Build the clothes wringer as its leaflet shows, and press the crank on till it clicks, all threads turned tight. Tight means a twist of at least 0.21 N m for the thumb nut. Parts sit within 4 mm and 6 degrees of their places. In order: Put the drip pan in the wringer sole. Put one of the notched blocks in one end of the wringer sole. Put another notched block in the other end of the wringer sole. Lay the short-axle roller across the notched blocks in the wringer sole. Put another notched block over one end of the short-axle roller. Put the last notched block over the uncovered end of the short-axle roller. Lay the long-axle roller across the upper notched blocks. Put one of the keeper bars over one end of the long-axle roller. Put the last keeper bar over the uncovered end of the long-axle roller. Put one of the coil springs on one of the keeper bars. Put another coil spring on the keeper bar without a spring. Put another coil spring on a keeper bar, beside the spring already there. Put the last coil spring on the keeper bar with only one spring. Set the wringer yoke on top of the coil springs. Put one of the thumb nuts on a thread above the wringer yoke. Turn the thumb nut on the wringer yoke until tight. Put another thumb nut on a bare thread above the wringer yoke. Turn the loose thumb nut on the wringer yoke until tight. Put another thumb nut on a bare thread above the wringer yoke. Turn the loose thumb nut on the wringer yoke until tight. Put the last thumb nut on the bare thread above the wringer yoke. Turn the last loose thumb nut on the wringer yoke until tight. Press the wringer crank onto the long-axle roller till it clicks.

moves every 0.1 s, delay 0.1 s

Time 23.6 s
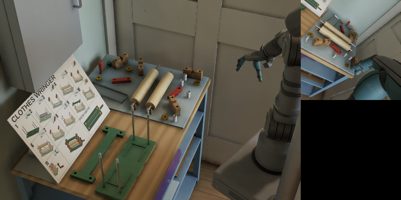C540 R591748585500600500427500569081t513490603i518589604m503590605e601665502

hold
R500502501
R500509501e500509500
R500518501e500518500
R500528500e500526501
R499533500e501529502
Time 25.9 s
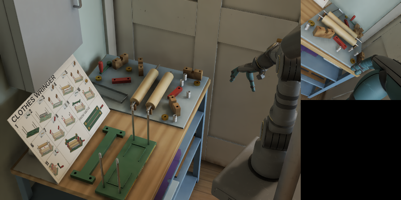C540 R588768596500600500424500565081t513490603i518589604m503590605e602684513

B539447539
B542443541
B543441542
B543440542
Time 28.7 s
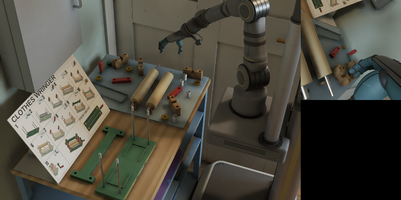C540 R517772657485597517401486494068t513499604i518580605m503581605e589686599

R417522474513470503500
R418522471511470501500
R418522469510469498500
R419522467507469495500
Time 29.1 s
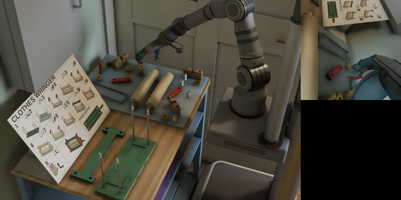C540 R491778649476594524409486462069t513499604i518580605m503581605e579692611

R420523465505468493500
R423525463503467491500
R427528461501467490500
R437530463500470491500
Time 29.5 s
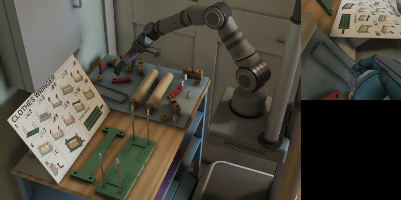C540 R467785638475595520426494433069t513499604i518580605m503581605e561704617

R448531467500474492500
R463528475500481494500
R476523483500487497500
R488515490
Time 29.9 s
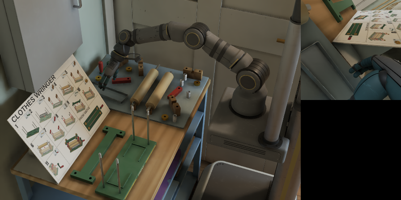C540 R451794628479597513446500416069t513499604i518580605m503581605e543725617

R495507495500496500500
hold
hold
R500500500
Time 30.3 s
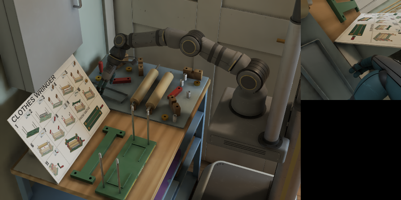C540 R449797626479597512450500413069t513499604i518580605m503581605e540733616

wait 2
R500502501t500501500i500498500m500498500
R500504501t500506501i500497501
R500509501t500501500i500499500
R500512501
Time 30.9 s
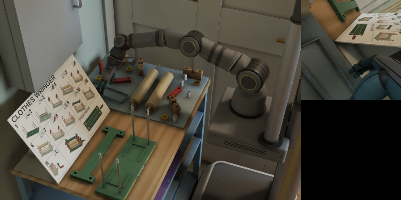C540 R449798627479597512451500413064t513501605i518578606m503579605e539734616

R500513500
R500512500
hold
hold
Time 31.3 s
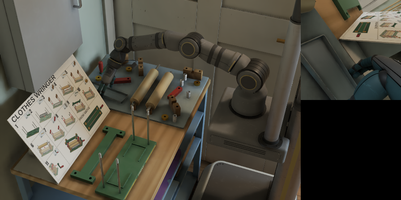C540 R449801627479597512451500413066t513500604i518579605m503579605e539736616

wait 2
Rt500503500i500498500m500497500
Rt500505500i500496500m500495500
Rt500505500i500496500m500495500
Rt500505500i500496500m500495500
